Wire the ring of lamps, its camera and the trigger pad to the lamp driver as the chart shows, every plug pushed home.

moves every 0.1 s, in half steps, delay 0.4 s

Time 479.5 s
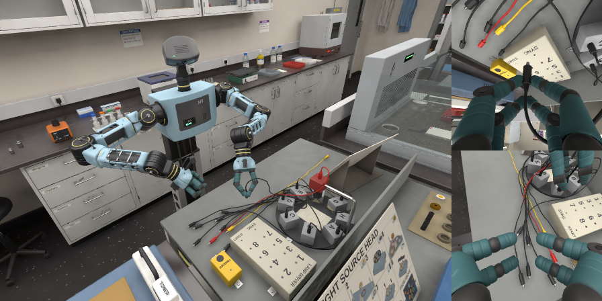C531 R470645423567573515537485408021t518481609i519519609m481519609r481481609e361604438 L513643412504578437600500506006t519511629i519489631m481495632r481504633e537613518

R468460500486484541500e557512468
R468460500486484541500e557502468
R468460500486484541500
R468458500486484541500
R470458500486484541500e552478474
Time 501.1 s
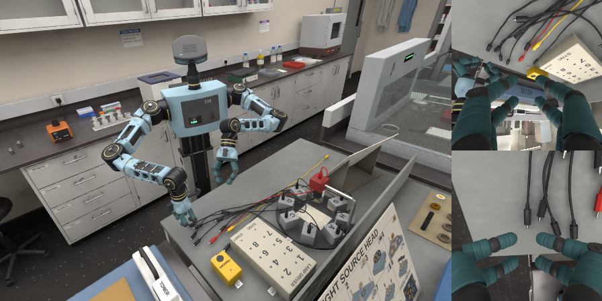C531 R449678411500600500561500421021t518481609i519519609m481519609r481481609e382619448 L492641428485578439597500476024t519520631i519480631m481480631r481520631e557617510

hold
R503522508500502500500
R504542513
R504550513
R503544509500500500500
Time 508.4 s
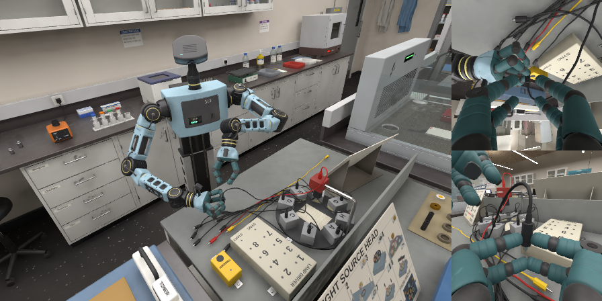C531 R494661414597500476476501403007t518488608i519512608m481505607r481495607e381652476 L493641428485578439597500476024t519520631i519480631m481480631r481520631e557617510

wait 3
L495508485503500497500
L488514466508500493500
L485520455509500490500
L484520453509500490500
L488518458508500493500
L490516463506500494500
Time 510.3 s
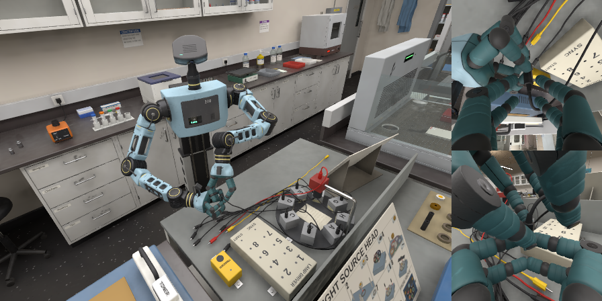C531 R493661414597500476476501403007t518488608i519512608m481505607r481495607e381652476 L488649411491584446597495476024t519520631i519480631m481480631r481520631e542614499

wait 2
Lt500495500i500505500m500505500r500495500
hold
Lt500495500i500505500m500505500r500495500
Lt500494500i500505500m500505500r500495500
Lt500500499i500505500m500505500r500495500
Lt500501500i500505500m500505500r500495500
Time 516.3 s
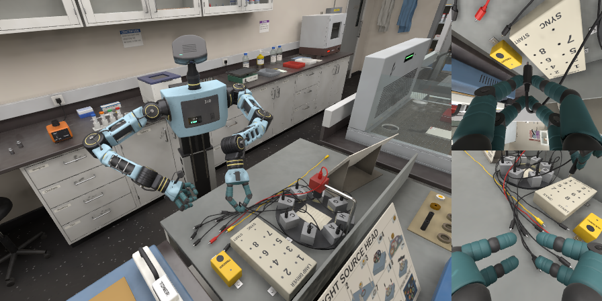C531 R462660422581558494503486401022t518481609i519519609m481519609r481481609e354614467 L506642392506578437599500510006t519512630i519490631m481496632r481505632e536609496

R464484512498484543500
R466484512498484543500
R464482512498484543500
R466482512498484543500
R467482513496484544500
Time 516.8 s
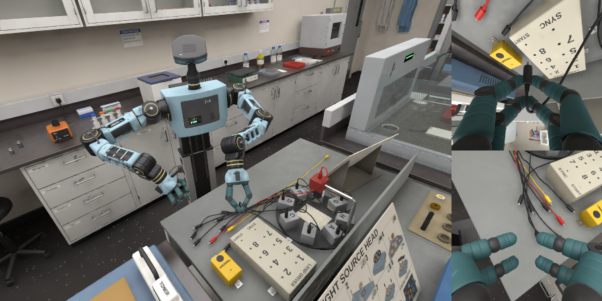C531 R452657423559581500519486403022t518481609i519519609m481519609r481481609e354610465 L506642392506578437599500510006t519512630i519490631m481496632r481505632e536609496

R467482513496484544500
R467480513496484544500
R468480511498484543500
R470482512498486539500
R482488508499490528500
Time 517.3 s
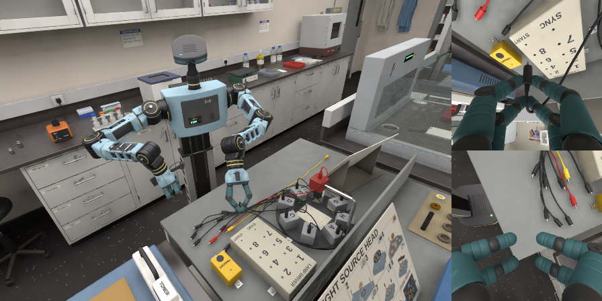C531 R442654425529596501533491406022t518481609i519519609m481519609r481481609e359610461 L506642392506578437599500510006t519512630i519490631m481496632r481505632e536609496

R492494507
hold
hold
hold
hold
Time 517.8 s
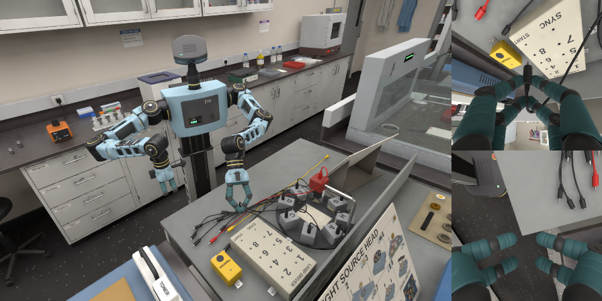C531 R435651426501600500543500410022t518481609i519519609m481519609r481481609e364611456 L506642392506578437599500510006t519512630i519490631m481496632r481505632e536609496

hold
hold
R504500505
L499498504
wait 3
L504498505
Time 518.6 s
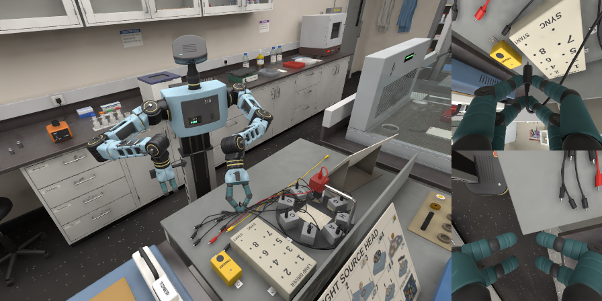C531 R435651427500600501544500410022t518481609i519519609m481519609r481481609e366611455 L506642392506578437599500510006t519512630i519490631m481496632r481505632e536609496

L506498506 B500499499
L510498509 B501498498
L512498511 B501497497
L517500513500498500500 B501496496
L524500515 B502495495
L527498518500496500500 B503494493
R501498502 L532498521 B502493492
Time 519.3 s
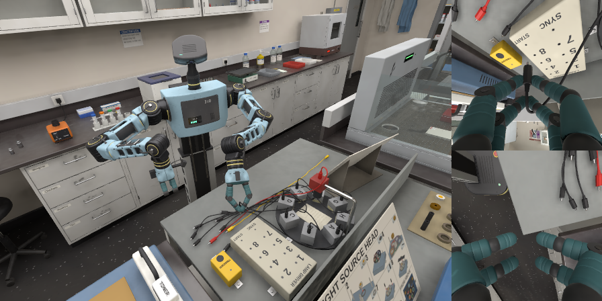C531 R435651427500600501544500410022t518481609i519519609m481519609r481481609e365611455 L506642393506578437600500510006t519512630i519490631m481496632r481505632e536610495

L536500524500496500500 B502493492
L539498527500496500500 B503492491
L546498529500494500500 B504491490
L550500529500494500500e541500520 B504490489
L551500531500494500500 B504489488
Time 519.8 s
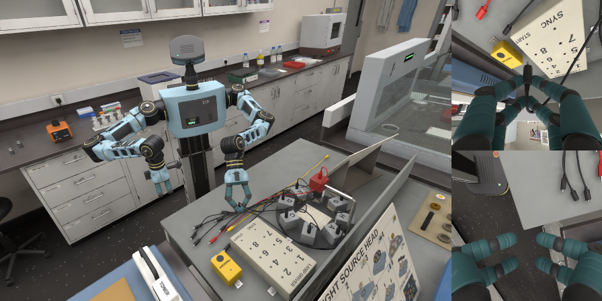C531 R430651425500600501542500409022t518481609i519519609m481519609r481481609e361611455 L505642392506578437600500510006t519512630i519490631m481496632r481505632e538611494

L554500535500494500500 B504488487
L557498538500494500500 B504488487
L560498539502494499500 B504488486
L565500541503492501500 B505487485
L567500541503492501500 B505486485
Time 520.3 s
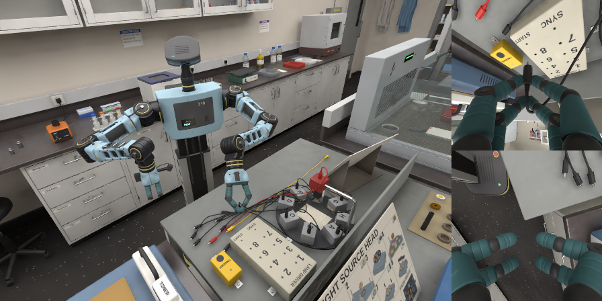C531 R420651421500600501537500407022t518481609i519519609m481519609r481481609e351611455 L505642392506577437600500510006t519512630i519490631m481496632r481505632e542612491

L568500540500492500500 B505485485
L570500544500492500500 B505485484
L570498546500492500500 B505485483
L573498547500492500500 B506485483
L575498546502492499500 B506484483
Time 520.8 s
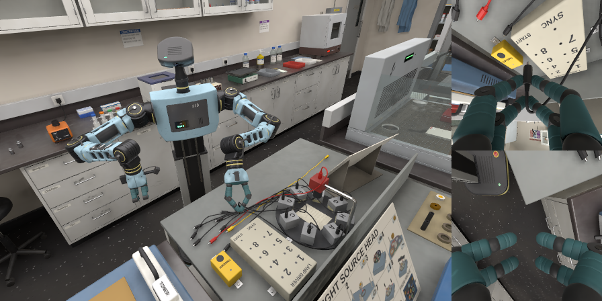C531 R409651419501600501533500406022t518481609i519519609m481519609r481481609e343611455 L505642392506578437600500510006t519512630i519490631m481496632r481505632e544614489

L575500546502490499500 B505484483
L575500546502490499500 B505484482
L575500548500490500500 B506484482
L575498548500492500500e544486561 B506484482
L575500546500492500500 B506484483
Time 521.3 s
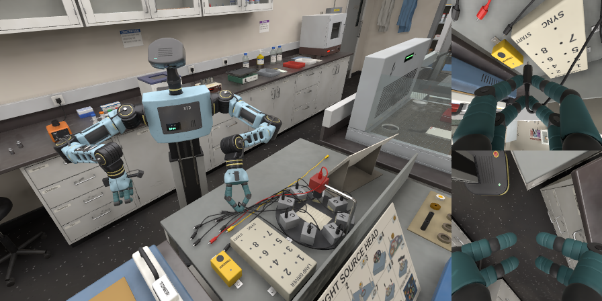C531 R392651415501600501526500403022t518481609i519519609m481519609r481481609e328611456 L505642392506577437600500509006t519512630i519490631m481496632r481505632e545614489

L575498546500492500500 B506484483
L575500546502492499500 B505485483
L572498545502492499500 B505485483
L571500548502492499500 B505485483
L570498544500492500500 B505485484
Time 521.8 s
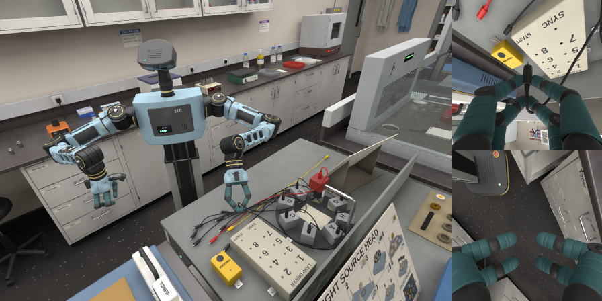C531 R378651413501600501520500402022t518481609i519519609m481519609r481481609e317612458 L505642392506577437600500510006t519512630i519490631m481496632r481505632e545612489

L567500543500492500500 B505486485
L565498541500492500500 B505486485
L564500540500492500500 B505487485
L559498537500492500500 B505488486
L556498536502492499500 B504488487
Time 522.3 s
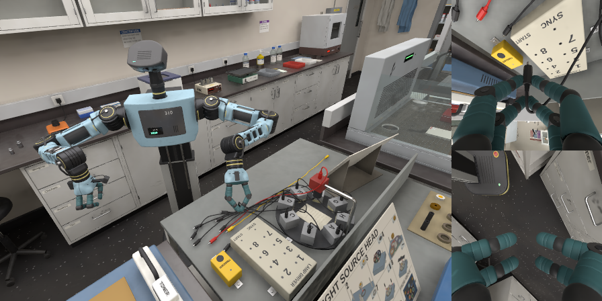C531 R361651412501600500513500401022t518481609i519519609m481519609r481481609e303612461 L505642393506577437600500509006t519512630i519490631m481496632r481505632e541607493

L554500535502494499500 B504488488
L549498534500494500500 B504489488
L546498531500494500500 B504491489
L543500528 B503491490
L540500524500496500500 B503492491
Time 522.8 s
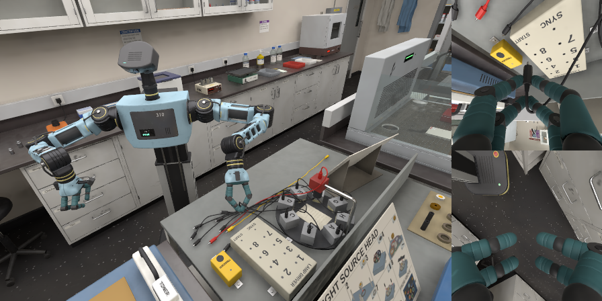C531 R350651412501600500508500400022t518481609i519519609m481519609r481481609e295612463 L506642392506577437599500510006t519512630i519490631m481496632r481505632e538603495

L536498524500496500500 B503493492
L530498521500496500500 B502494493
L527500518 B502494494
L523500518502496499500 B502495495
L517500513 B501496496
